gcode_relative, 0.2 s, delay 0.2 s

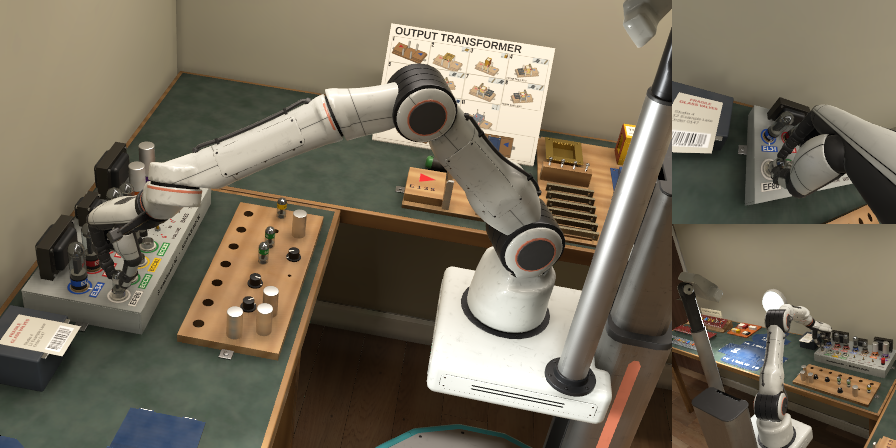R 776 165 106, 2 -1 -100, 88 -48 2, 6, tips 22 45 176, 23 81 178, 10 64 89, -14 61 80, -31 59 72. Base. Camera 232 1339 1152, 10 -81 -58, -98 -19 9

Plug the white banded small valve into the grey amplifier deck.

G91 G1 X0.1 Y-0.3 Z-8.9 A0.0 B0.0 C0.0 S0.0
M100 (thumb) 2.7 18.3 -11.0
M100 (index) 4.2 -18.6 -12.6
